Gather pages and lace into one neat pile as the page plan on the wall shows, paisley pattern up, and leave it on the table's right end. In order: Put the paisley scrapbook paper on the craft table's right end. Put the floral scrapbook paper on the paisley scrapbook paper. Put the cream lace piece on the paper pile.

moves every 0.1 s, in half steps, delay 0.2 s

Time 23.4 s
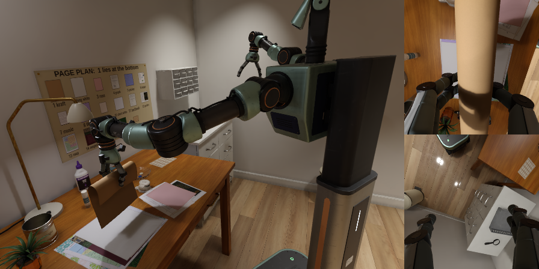C519 R578528628484599502401484494126t500425646i512574647m488574647e618501559 L409607444498600500591502458035t500531645i512478646m488479646e477547398

L556500600503502503500
L553500596504502505500
L554502601
L555500598503500503500
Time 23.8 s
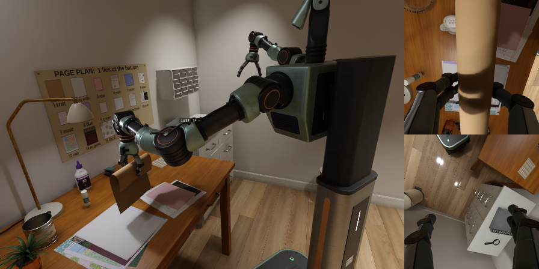C519 R578528628484599502401484494126t500425646i512574647m488574647e618501559 L420608464495600502590505458035t500531645i512478646m488479646e478557405

L555500598501500504500
L554500601502500506500
L554502604
L553502602503502503500
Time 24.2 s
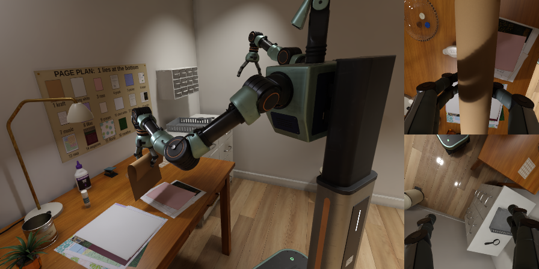C519 R578528628484599502401484494126t500425646i512574647m488574647e618501559 L431608485493600503590508458035t500531645i512478646m488479646e482571420

L550502602501502504500
L549500600502502506500
L552500601
L553500599502500506500
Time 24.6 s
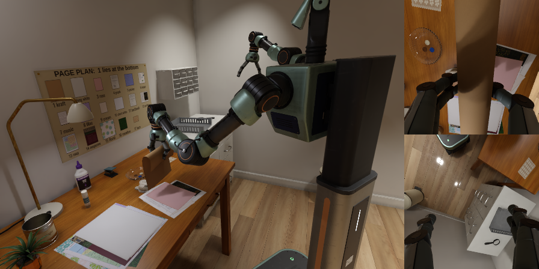C519 R578528628484599502401484494126t500425646i512574647m488574647e618501559 L441609507490599505590511457035t500531645i512478646m488479646e490580441

L555502598502500506500
L559502600
L559502597503502503500
L558502595504502505500
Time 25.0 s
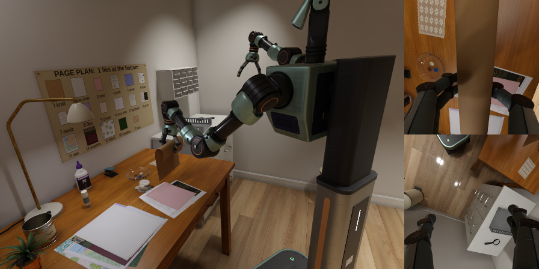C519 R578528628484599502401484494126t500425646i512574647m488574647e618501559 L452610528487599506589515457035t500531645i512478646m488479646e501582461

L556502594
L561510587
L565522571
L573544530497500497500
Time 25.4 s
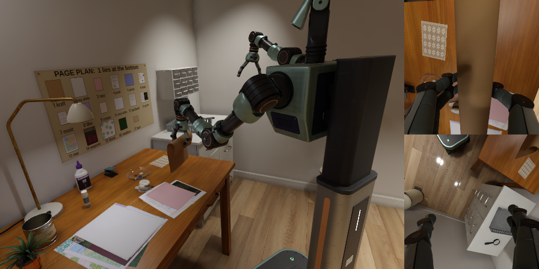C519 R578528628484599502401484494126t500425646i512574647m488574647e618501559 L463610548485599508588517456035t500531645i512478646m488479646e512579478

L577564492496502493500
L574578466495500488500
L568580460495500488500
L562578465495500488500
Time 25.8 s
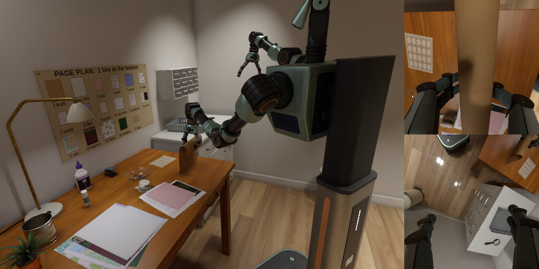C519 R578528628484599502401484494126t500425646i512574647m488574647e618501559 L478621553488599506588513455035t500531645i512478646m488479646e522580482

L558576469494500490500
L547568475495500491500
L536554480496500493500
L524540485498500494500
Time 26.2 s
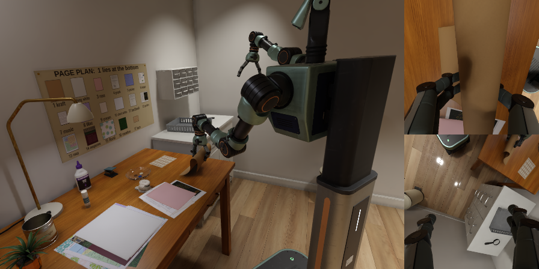C519 R578528628484599502401484494126t500425646i512574647m488574647e618501559 L491637546496600502589504455035t500531645i512478646m488479646e530589476

L517526489499500496500
L508510494
hold
L502498499
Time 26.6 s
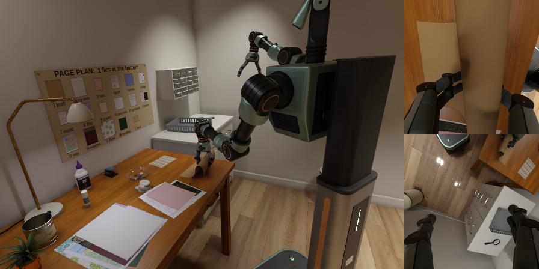C519 R578528628484599502401484494126t500425646i512574647m488574647e618501559 L496645544500600500589500455035t500531645i512478646m488479646e533591473

hold
hold
hold
L499498498
L497498497
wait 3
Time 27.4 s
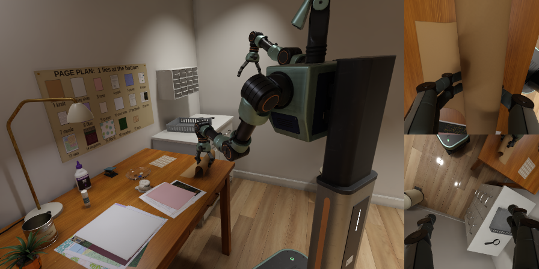C519 R578528628484599502401484494126t500425646i512574647m488574647e618501559 L496646544500600500589500455035t500531645i512478646m488479646e533592473

Lt500503501i500497501m500497501
L500496497t500518505i500479505m500479505
L500494497t500533503i500463503m500462503
L502492499t500538498i500459499m500458499
L502484499t500526496i500469496m500467496
L499474496t500514496i500481496m500480496
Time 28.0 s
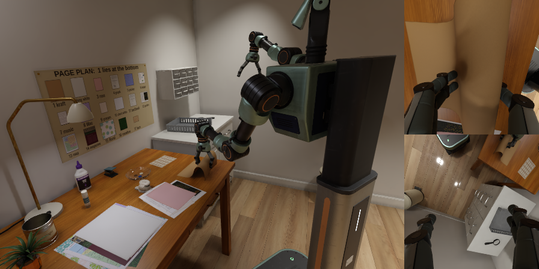C519 R578528628484599502401484494126t500425646i512574647m488574647e618501559 L495645544500600500589500455071t500548650i512459651m488460651e533592473

L486474478
L472480455
L456482430t500501500
L445478413
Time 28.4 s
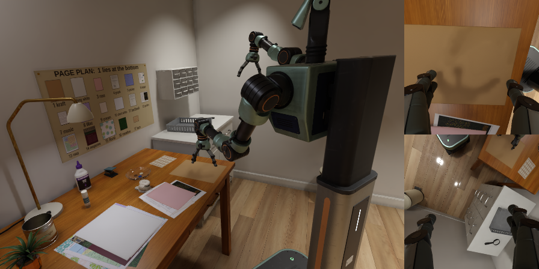C519 R579528628484599502401484494126t500425646i512574647m488574647e618501559 L495641543499600500589501455126t500574646i512427647m488427647e533592472

L437482401
L434488398
L434496398
L434500398
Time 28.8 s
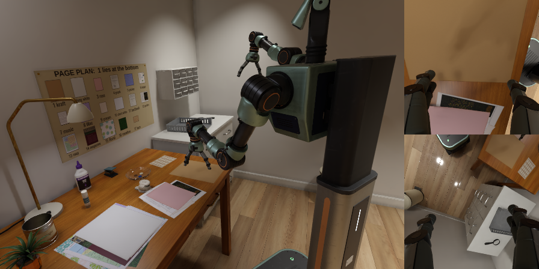C519 R578528628484599502401484494126t500425646i512574647m488574647e618501559 L484638526499600501589501455126t500575645i512426647m488426647e525597459

L436500400
L436500400
L434500398
L434502398
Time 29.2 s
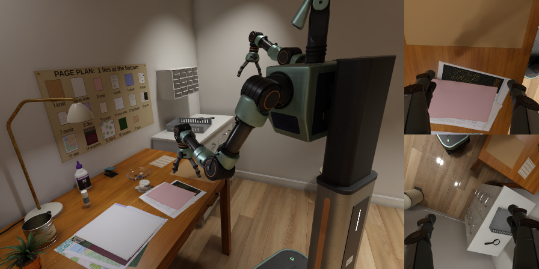C519 R578528628484599502401484494126t500425646i512574647m488574647e618501559 L470638506500600500589501455126t500575646i512426647m488426647e512597439

L434500398
L436500397
L437500398
L437500401
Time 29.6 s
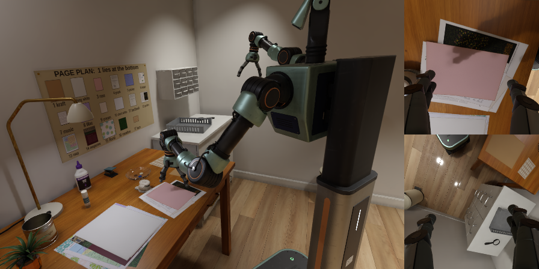C519 R578528628484599502401484494126t500425646i512574647m488574647e618501559 L457638485500600500589500455126t500575646i512426647m488426647e498588417

L437500401
L436500400
L439500400
L437500398
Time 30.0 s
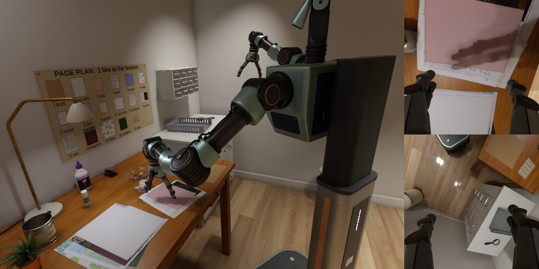C519 R578528628484599502401484494126t500425646i512574647m488574647e618501559 L443639464500600500589500455126t500575646i512426647m488426647e489571399

L439500400
L437504401
L446522412
L458540428
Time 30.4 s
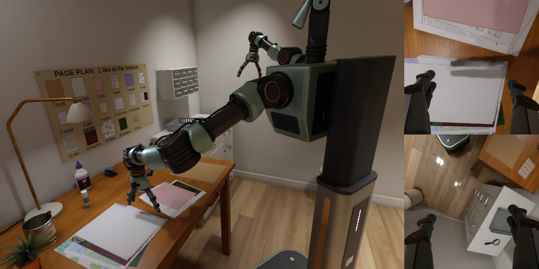C519 R578528628484599502401484494126t500425646i512574647m488574647e618501559 L429639444500600500589500455126t500575646i512426647m488426647e483554391

L473550452
L485548473
L497540487
L500526494
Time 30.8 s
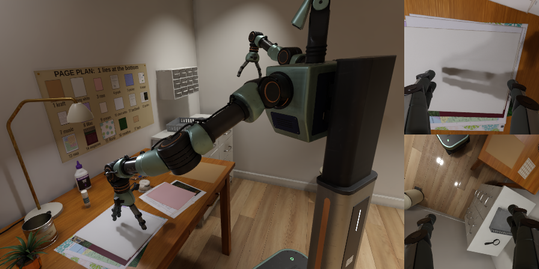C519 R578528627484599502401484494126t500425646i512574647m488574647e618501559 L419647429500600501589500455126t500575646i512426647m488426647e485559392

L503512497
hold
hold
L502502499
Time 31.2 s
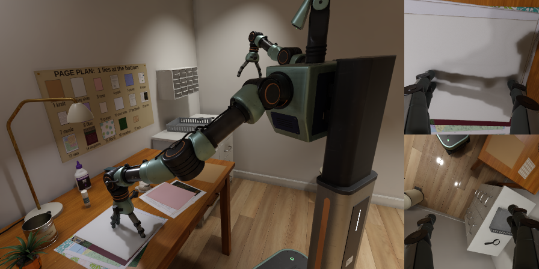C519 R578528628484599502401484494126t500425646i512574647m488574647e618501559 L418653427500600500589500455126t500575645i512426647m488426647e486565396

hold
Lt500495500i500504500m500504500
Lt500488500i500512500m500512500
L503500497t500487500i500512500
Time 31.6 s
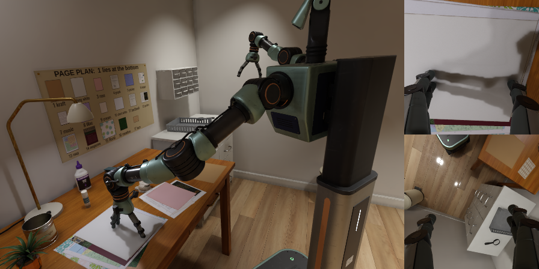C519 R578528628484599502401484494126t500425646i512574647m488574647e618501559 L418653427500600500589500455126t500575645i512426647m488426647e486565396

Lt500487501i500512500m500512500
Lt500490501i500513500m500512500
Lt500492500i500513500m500513500
Lt500492500i500513500m500513500
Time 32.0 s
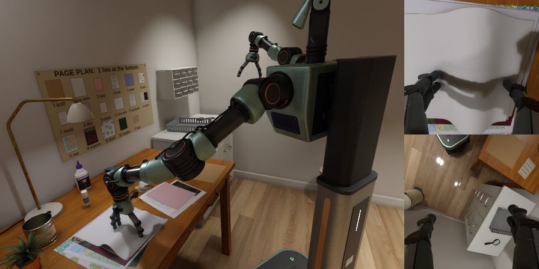C519 R578528628484599502401484494126t500425646i512574647m488574647e618501559 L418653426500600500589500455112t500565645i512437646m488436646e486565396

L503500500t500492500i500514500m500513500
Lt500491501i500514501m500514501
L506496500t500491501i500513501m500513501
L506494500t500490500i500513500m500513500
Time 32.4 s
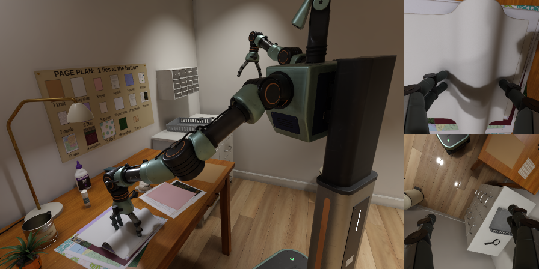C519 R578528628484599502401484494126t500425646i512574647m488574647e618501559 L418653427499600500589501455092t500558645i512450646m488449646e486565396

L504488499t500490500i500512500m500512500
L504480499t500490500i500511500m500511500
L504474499t500491500i500505500m500505500
L503470500t500491500i500504500m500505500
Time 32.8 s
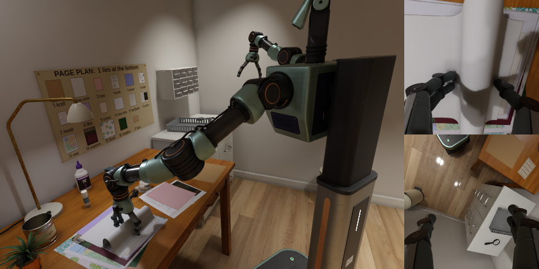C519 R578528628484599502401484494126t500425646i512574647m488574647e618501559 L418652427500600500589501455068t500548645i512464647m488463647e486564395

L495458504t500488500
L489444512t500499500
L482424516t500498499i500505499m500504499
L477410519t500499499i500506499m500505499
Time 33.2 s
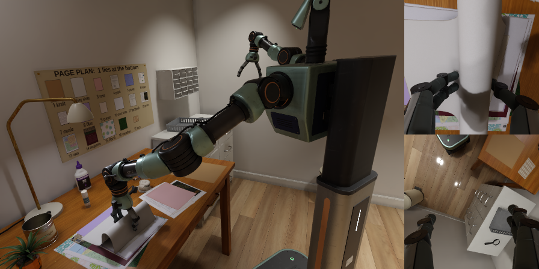C519 R578528628484599502401484494126t500425646i512574647m488574647e618501559 L418646427500600500589500455050t500537646i512470647m488470647e484558393

L473400521
L474398522t500498500
L474402519t500498500i500502500m500502500
L480416517t500498500i500502500m500502500
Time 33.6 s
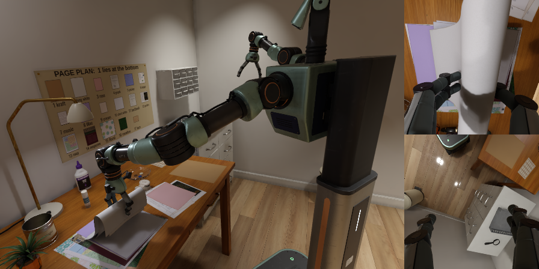C519 R578528628484599502401484494126t500425646i512574647m488574647e618501559 L413629431500600500589500455044t500535645i512475646m488474646e480549393

L483428514t500498500
L488442510i500502500m500502500
L492460506t500498500
L497474503
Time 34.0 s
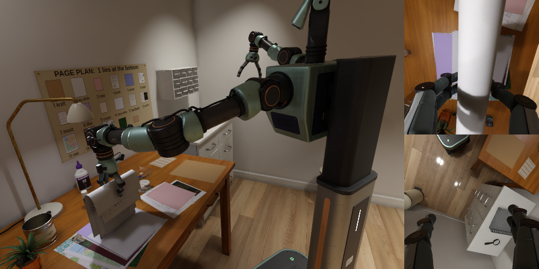C519 R578528628484599502401484494126t500425646i512574647m488574647e618501559 L407612435500600500589500455040t500533645i512477646m488476646e477546396

L501486502
hold
L504498499
Lt500501500
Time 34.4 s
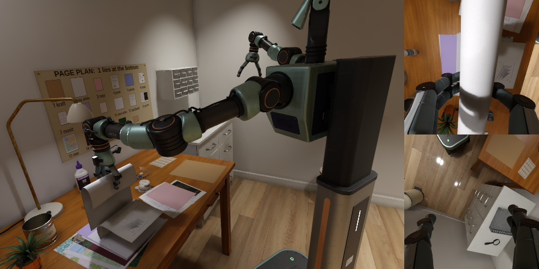C519 R578528628484599502401484494126t500425646i512574647m488574647e618501559 L405606436500600500589500455037t500532645i512478646m488477646e476546399

hold
hold
Lm500500501
L506496498
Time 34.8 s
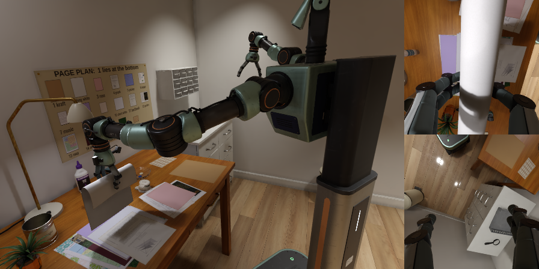C519 R578528628484599502401484494126t500425646i512574647m488574647e618501559 L405606436500600500589500455038t500532645i512478646m488477646e476546399

L509496498
hold
hold
hold
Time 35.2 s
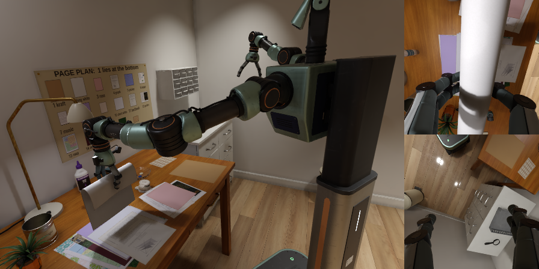C519 R578528628484599502401484494126t500425646i512574647m488574647e618501559 L406606436500600500589500455038t500533645i512478646m488477647e476546399

hold
hold
L512498511
L521498527
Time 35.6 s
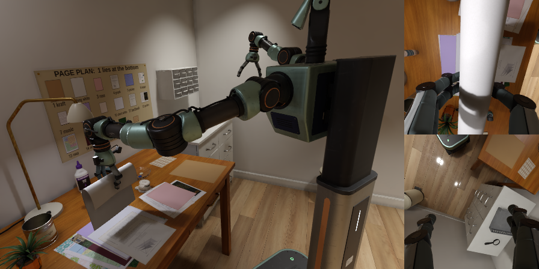C519 R578528628484599502401484494126t500425646i512574647m488574647e618501559 L406606436500600500589500455038t500533645i512478646m488477647e477546398

L534498552501500502500
L542500574503500503500
L551502588501500504500
L552500592502500506500
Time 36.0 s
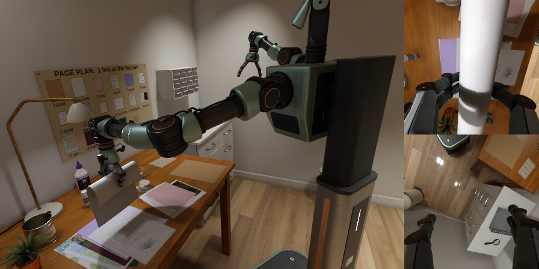C519 R578528628484599502401484494126t500425646i512574647m488574647e618501559 L409606442499600500589501455038t500533645i512478646m488477647e477547399

L555500595
L553500596503500503500
L553500596503500503500
L552500595504500505500
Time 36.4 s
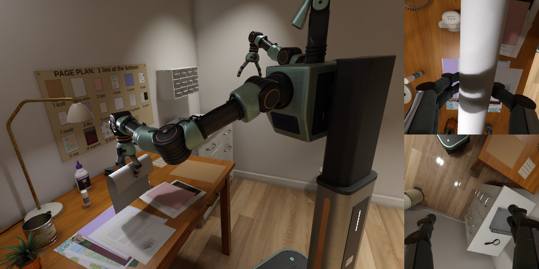C519 R578528628484599502401484494126t500425646i512574647m488574647e618501559 L419607461496600502589504455038t500533645i512478646m488477647e478557404

L552502598
L549500595501500504500
L548500596501500504500
L546500597502500506500
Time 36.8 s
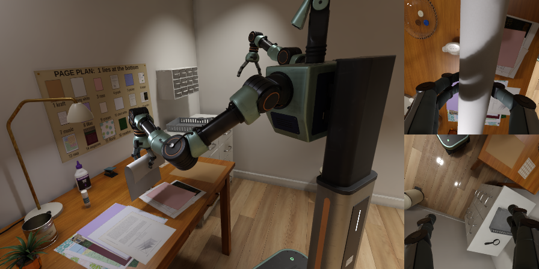C519 R578528628484599502401484494126t500425646i512574647m488574647e618501559 L429608482494600504589507455038t500533645i512478646m488477647e482570420

L546502597
L546502597503500503500
L552502595503500503500
L556502597502500506500
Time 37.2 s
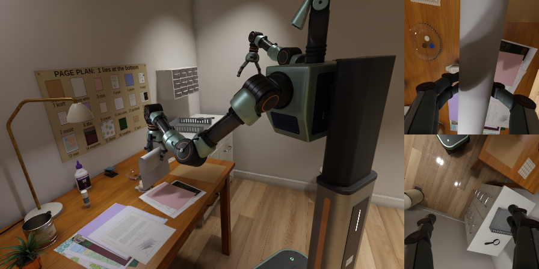C519 R578528628484599502401484494126t500425646i512574647m488574647e618501559 L438608502491599505589510456038t500533645i512478646m488477647e489579440

L559500594502500506500
L562500594502502506500
L561500593
L559502597504500505500
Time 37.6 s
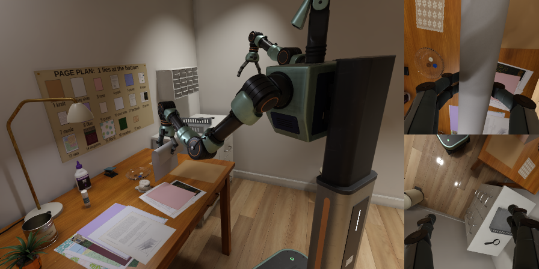C519 R578528628484599502401484494126t500425646i512574647m488574647e618501559 L449609522488599506589513456038t500533645i512478646m488477647e499582459

L553502594504500505500
L555504592
L560516577
L569532554500500500500
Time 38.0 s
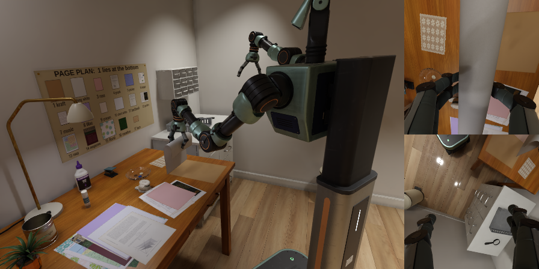C519 R578528628484599502401484494126t500425646i512574647m488574647e618501559 L460610542485599508588517455038t500533645i512478646m488477647e510580475

L571552513499500496500
L571566482495500491500
L567574464495500488500
L568578463495500488500
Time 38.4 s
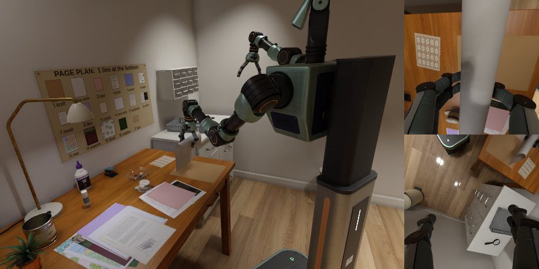C519 R578528628484599502401484494126t500425646i512574647m488574647e618501559 L474616554486599507588516455038t500533645i512478646m488477647e521579482

L561576467495500488500
L555574469494500490500
L545564475495500491500
L534552481496500493500
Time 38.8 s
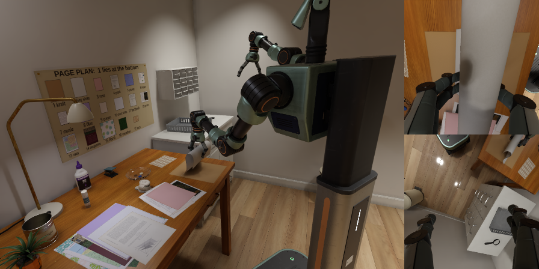C519 R578528628484599502401484494126t500425646i512574647m488574647e618501559 L488632547494600503589507455038t500533645i512478646m488477647e529588476

L522536486498500494500
L515522490
L508510494
L503502497
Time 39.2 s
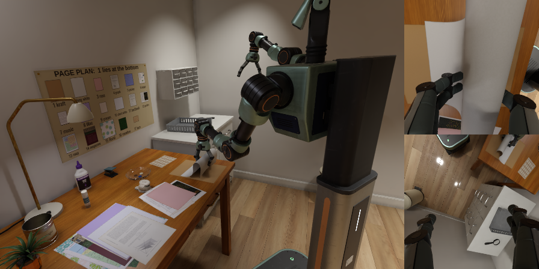C519 R578528628484599502401484494126t500425646i512574647m488574647e618501559 L495644543499600500589501455038t500533645i512478646m488477647e533592473

hold
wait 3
L499498498
L496498498
hold
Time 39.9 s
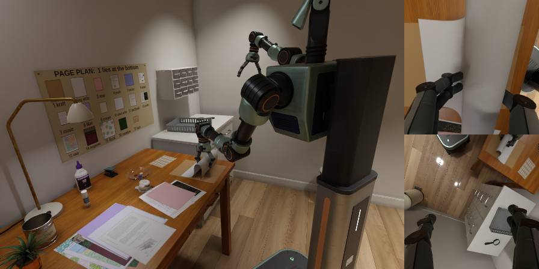C519 R578528628484599502401484494126t500425646i512574647m488574647e618501559 L496645543499600500589501455038t500533645i512478646m488477647e534592472

hold
hold
L500496497t500504502i500496502m500496501
Lt500519504i500477505m500477504
L502494499t500533503i500459503m500462503
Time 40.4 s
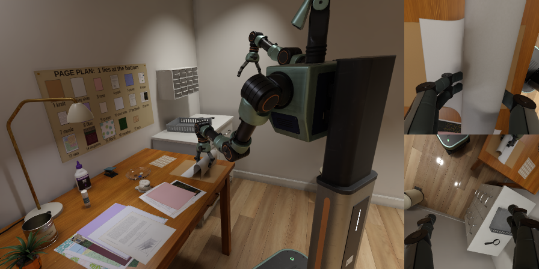C519 R578528628484599502401484494126t500425646i512574647m488574647e618501559 L496645543499600500589501455038t500533645i512478646m488477647e533592472

L502492499t500537498i500457498m500460499
L502482499t500524496i500469495m500470495
L499476493t500512496m500483496
L487474479
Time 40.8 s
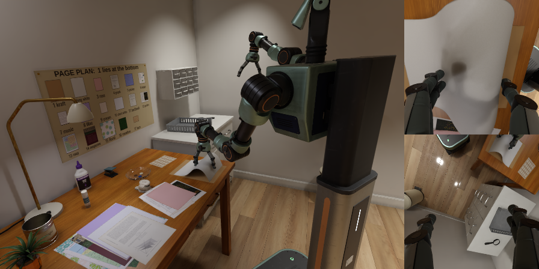C519 R578528628484599502401484494126t500425646i512574647m488574647e618501559 L496644543499600500589501455115t500569648i512436649m488438650e533592472

L475478461500502500500
L457480437
L447482419499504498500
L439490410499504498500t500500501
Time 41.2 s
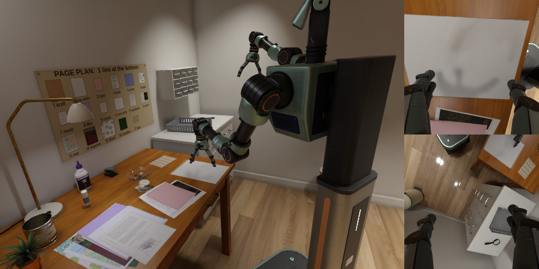C519 R579528628484599502401484494126t500425646i512574647m488574647e618501559 L492640538499600500589501454126t500575645i512426646m488426647e532593470

L438498406500506500500t500499501
L437502404500506500500
L438502406
L437502407500504500500
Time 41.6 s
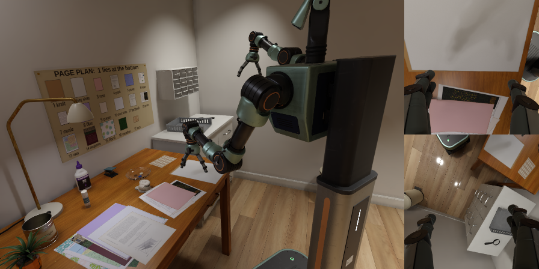C519 R578528628484599502401484494126t500425646i512574647m488574647e618501559 L480638520499600500587501451126t500575646i512426646m488426647e522597456

L437504404500506500500
L438508408500506500500
L440514412500504500500
L452528425
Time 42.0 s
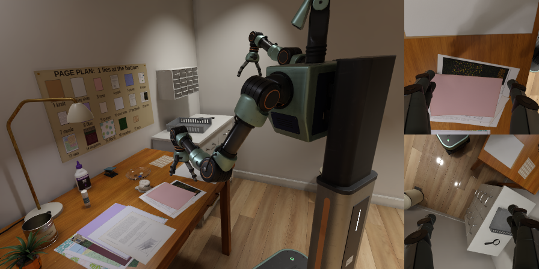C519 R578528628484599502401484494126t500425646i512574647m488574647e618501559 L466639500499600500585500448126t500575646i512426646m488426647e510596436

L462544440500502500500
L476550463
L486548478
L495534488
